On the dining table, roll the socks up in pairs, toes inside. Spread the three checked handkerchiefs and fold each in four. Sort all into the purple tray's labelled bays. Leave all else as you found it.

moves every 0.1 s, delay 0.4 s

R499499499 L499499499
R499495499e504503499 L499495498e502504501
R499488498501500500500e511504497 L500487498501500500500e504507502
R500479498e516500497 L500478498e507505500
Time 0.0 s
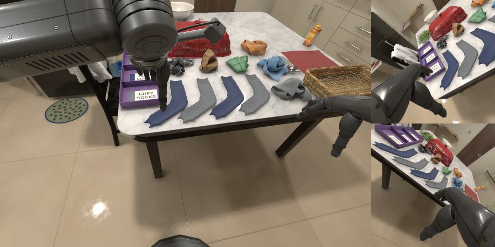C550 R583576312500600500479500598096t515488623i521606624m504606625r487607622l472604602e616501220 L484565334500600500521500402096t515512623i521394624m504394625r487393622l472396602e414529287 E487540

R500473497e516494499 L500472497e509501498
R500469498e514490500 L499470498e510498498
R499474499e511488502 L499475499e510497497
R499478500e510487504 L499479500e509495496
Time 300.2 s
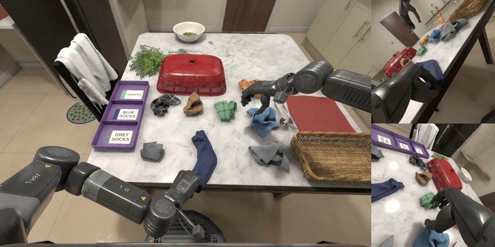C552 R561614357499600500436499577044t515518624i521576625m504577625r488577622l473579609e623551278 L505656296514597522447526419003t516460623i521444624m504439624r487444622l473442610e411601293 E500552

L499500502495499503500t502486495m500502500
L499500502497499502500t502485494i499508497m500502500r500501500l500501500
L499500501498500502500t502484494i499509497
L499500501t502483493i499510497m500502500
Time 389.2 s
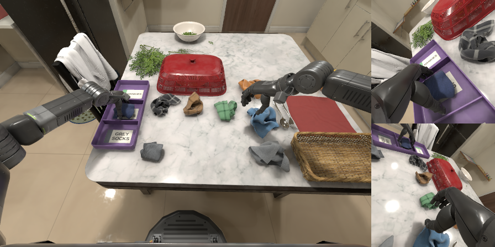C553 R561614357499600500436500577044t515518624i521576625m504577625r488577622l473579609e623551278 L422647387500600500494500400095t515508624i521399626m504397625r488399622l473403606e389577293 E500552

L501480498
L500489498
L500496498
hold
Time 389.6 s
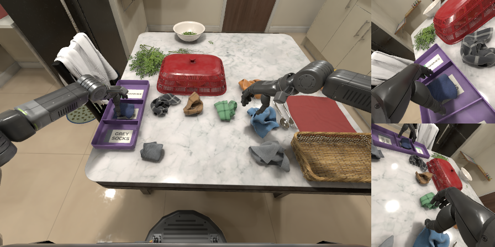C553 R561614357499600500436500577044t515518624i521576625m504577625r488577622l473579609e623551278 L422639386500600500494500400096t515509624i521398625m504397626r488396622l472398604e387573292 E500552

hold
L506494493499500500500t500497501i500499500m500501500r500502500
L512489487497499500500t500495502r500505500l500503502
L516487484496498500500t500485503i500505501m500503500r500505500
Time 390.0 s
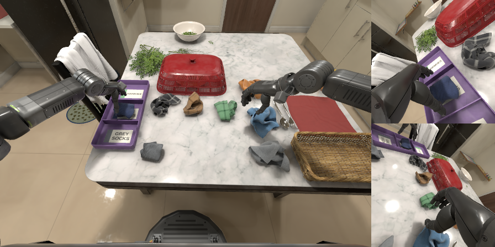C553 R561614357499600500436499577044t515518624i521576625m504577625r488577622l473579609e624551278 L422635386500600500494500400096t515510624i521398626m504397626r488396622l472398604e386572292 E500552

L516489483495498500500t500497500i500503500m500504500l500501501
L516490483495499500500i500504500m500504500r500504500l501503501
L516491483495499500500t500503498i500502499m500504500r500504500l501504502
L516493482495499500500t500499499i500503500m500504500r500505500l500501501
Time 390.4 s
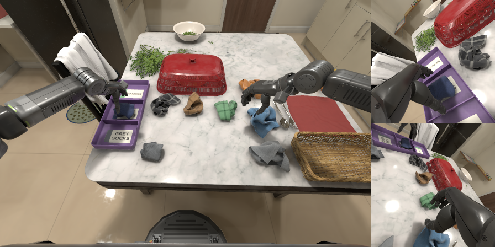C553 R561614357499600500436500577044t515518624i521576625m504577625r488577622l473579609e624551278 L426632382500600497495497400092t515505625i521398625m504398626r488400622l472399604e385571292 E500552

L515494482495499500500t500497500i500504500m500504500r500505500l500501501
L515495482495499500500t500495500i500504500m500504500r500505500l500504502
L515497482495498500500t500495500i500504500m500505500r500505500
L516499481495498500500t500496500i500504500m500505500r500504500l500504502e503497504
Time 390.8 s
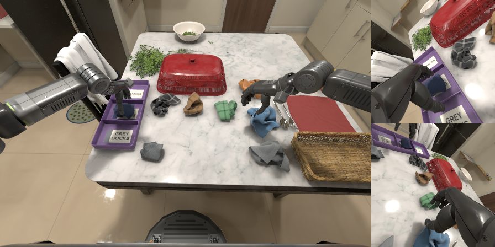C553 R561614357499600500436500577044t515518624i521576625m504577625r488577622l473579609e623551278 L432629375500600490497490400083t515502625i521404626m504403626r488404622l472404606e385570292 E500552

L517501479494498500500t500496500i500504500m500505500r500505500l500505501
L518502477494498499500t500496500i500504500m500505500r500504500l500505501
L518504475495498499500t500496500i500504500m500505500r500505500l500506500
L519505474495498500500t500496500i500504500m500505500r500504500
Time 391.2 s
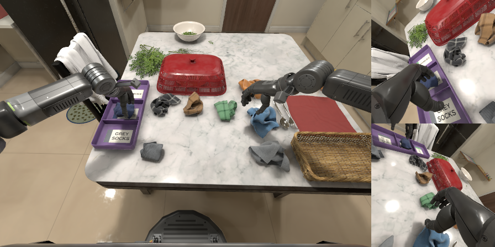C553 R561614357499600500436500577044t515518624i521576625m504577625r488577622l473579609e623551278 L439628367500599483500483401071t515496624i521410626m504409626r488411622l472408608e385569293 E500552

L519506474495498500500t500496500i500504500m500505500r500505500l500505500
L518507475495498500500t500496500i500504500m500505500r500504500
L518508475495498499500t500496500i500504500m500505500r500505500l500505500
L517509476495498499500t500496500i500505500m500505500r500504500l500504500
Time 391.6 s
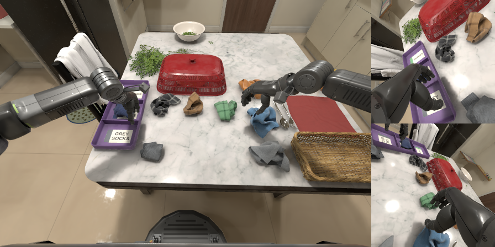C553 R561614357499600500436500577044t515518624i521576625m504577625r488577622l473579609e623551278 L446629358501597476502476403062t515492625i521414626m504415626r488417622l473415609e386569293 E500552

L515510478495498500500t500494500i500505500m500506500r500505500l500505500
L512511482495498500500t500496500i500505500m500506500r500504500l500504500
L510511485495498500500t500494500i500506500m500506500r500505500l500505500e506504504
L507511489495498500500i500506500m500505500r500504500l500504500
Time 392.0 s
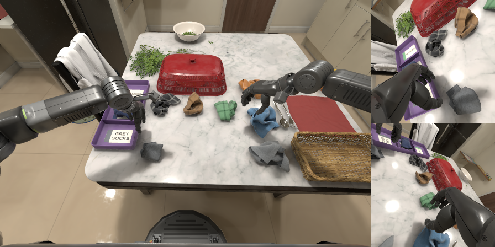C553 R561614357499600500436499577044t515518624i521576625m504577625r488577622l473579609e623551278 L453632348502595470505470405052t515487625i521419626m504421626r488422622l472421609e388572294 E500552

L505511493494498499500t500495500i500506500r500503500
L502515497492499499500t500495500
L500517500490500499500t500496499i500503499m500501499
L499518502489500499500t500498500i501500500m500499500
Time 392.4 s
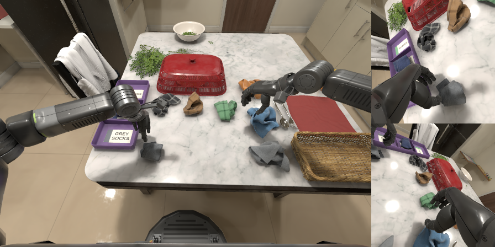C553 R561614357499600500436500577044t515518624i521576625m504577625r488577622l473579609e623551278 L459638340503593462508462408037t515480625i521427626m504429626r488429622l472427609e391575295 E500552

L499518501489500498500m500499500
L499515500491500499500i500499500
L499512500495500500500
L499509500497500500500
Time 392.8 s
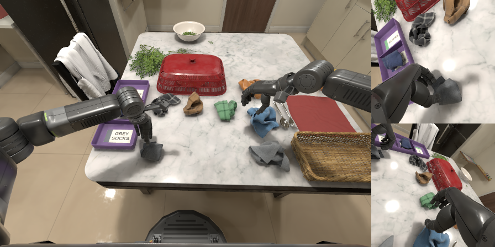C553 R561614357499600500436499577044t515518624i521576625m504577625r488577622l473579609e623551278 L459643340504588452509452413029t515476624i521432625m504431625r488430622l472428609e393577297 E500552

L500509499497500499500
L500506499497500499500
L499505499497500500500
L499502499498500500500
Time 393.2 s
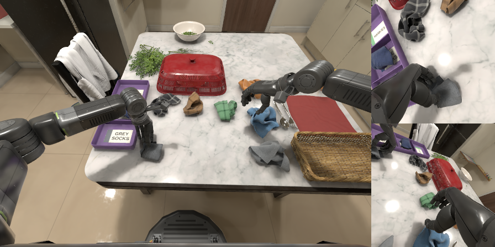C553 R561614357499600500436499577044t515518624i521576625m504577625r488577622l473579609e623551278 L459650340505581442508442419030t515476625i521431625m504430625r488430622l472428609e398581298 E500552

hold
hold
hold
Li500499501
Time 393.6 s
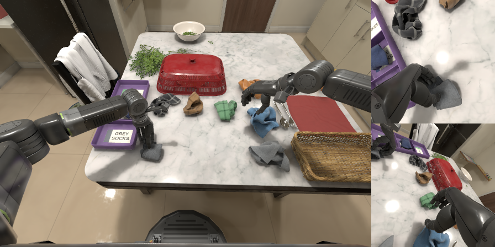C553 R561614357499600500436499577044t515518624i521576625m504577625r488577622l473579609e623551278 L459652340506579439508438422029t515476625i521431625m504432625r488430622l472428609e399582299 E500552

hold
Lm499498501
hold
Li501498500
Lm500497501
hold
Li500497500m500496501l500499500
L500500497502500500500t500502500i500495500m500494501r500498500l500498500
L500500495504500500500t500501500i500496501m500495502r500499500l500499500
L500500494506500501500t500504500i500493501m500491502r500496500l500497500
L500501494506500501500t500501500i500496501m500494502r500499500l500499500
L500501494506500501500t500505500i500491500m500489501r500495500l500495500
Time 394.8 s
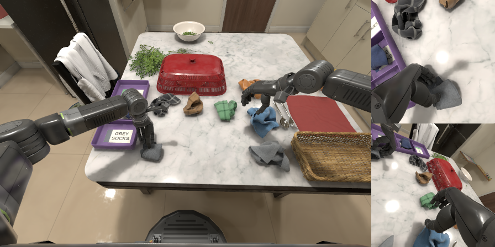C553 R561614357499600500436499577044t515518624i521576625m504577625r488577622l473579609e623551278 L459652340506579439508438422029t515476625i521431625m504432625r488430622l472428609e399582299 E500552

L500501493506500500500t500500499i500495500m500493501r500501500l501500500
L499502493506500500500t500505500i500490500m500488500r500495500l500495500
L499502494506500500500t500501500i500493500m500492500r500499500l500499500e494498496
L500502494505500501500t500506500i500488499m500487499r500494500l500494500
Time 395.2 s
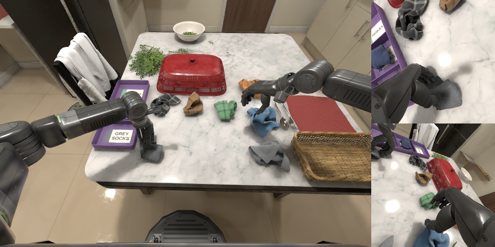C553 R561614357499600500436499577044t515518624i521576625m504577625r488577622l473579609e623551278 L460652339505584446508445417035t515479625i521428626m504428626r488427622l472425609e396582297 E500552

L500502494504499501500t500502500i500492500m500492500r500499500l500499500
L499502494504500500500t500507500i500487499m500488500r500494500l500494500
L499502495503500500500t500503500i501490500m500492501r500498500l500498500
L499502495503500500500t500506500i501486500m501488501r500493500l501496500
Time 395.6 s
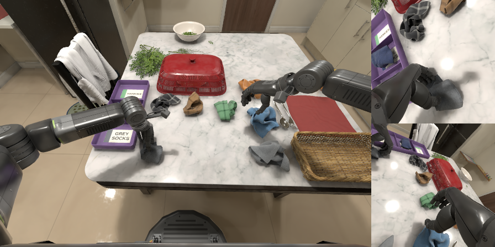C553 R561614357499600500436499577044t515518624i521576625m504577625r488577622l473579609e623551278 L460652337505588452508452413044t515482624i521424625m504422625r488424622l472421609e394581296 E500552

L499502495503500500500t500502500i501490500m501492501r500498500l500498500
L499503495503500500500t500506500i501486499m500488500r500494500l500494500
L499503495503500501500t500502500i500490500m500493501r500498500l500497500
L499503495503500501500t500506500i500487499m500489500r500494500l501498500
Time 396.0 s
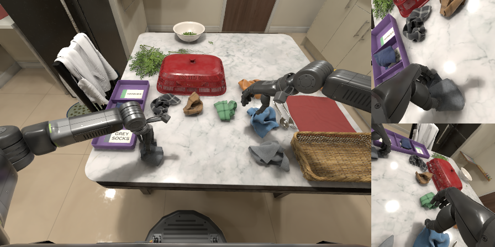C552 R561614357499600500436499577044t515518624i521576625m504577625r488577622l473579609e623551278 L460652336504591459509458410057t515487624i521416624m504415624r488419622l472416609e392581294 E500552

L499504495503500500500t500503500i500491499m500493501r500498500l500499500
L499504495503500500500t500506500i500488498m500491500r500495500l500495498
L499504495502500500500
L499503496501500500500i500493499
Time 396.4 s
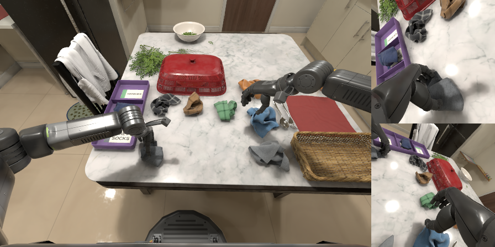C552 R561614357499600500436499577044t515518624i521576625m504577625r488577622l473579609e623551278 L460651334504593464509464407068t515492624i521409625m504408625r488414622l473411609e391582293 E500552

Li501497500m500495501
Lt500498500i500503501m500498500r500502500l499500500
Lt501492501i500509502m500502501
Lt501486500i500512501m500505500
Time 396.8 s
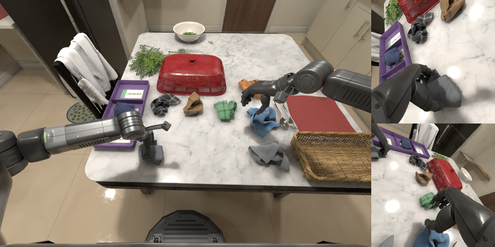C552 R561614357499600500436499577044t515518624i521576625m504577625r488577622l473579609e623551278 L460651333503595469509469405080t515498624i521401624m504404625r488409622l473409608e390582292 E500552

Lt501484500i500512502m500505501
Lt500487499i500510500m500506500r500503500l499500500
Lt500489499i500510500m500508500r500507500l500504500
L499502498t500494499i500508499m500507500r500508500l500506500
